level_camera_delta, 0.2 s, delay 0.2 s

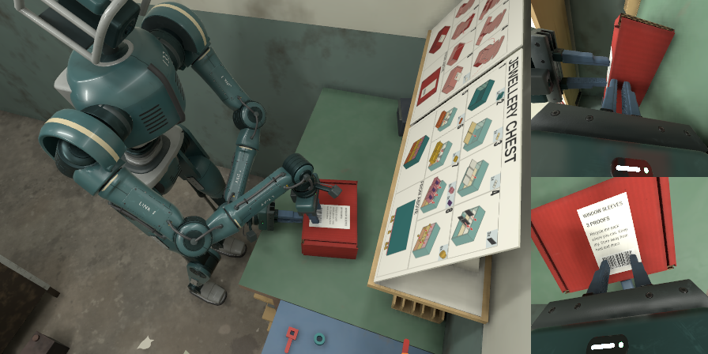R 46 950 552, 21 98 -5, -19 -1 -98, 36. L -4 983 559, 99 10 -8, -9 100 2, 10. Base. Camera 1041, -9 81 59, 99 11 0

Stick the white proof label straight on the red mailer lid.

R480437473496500483518 L472485535500500500540 B500500500
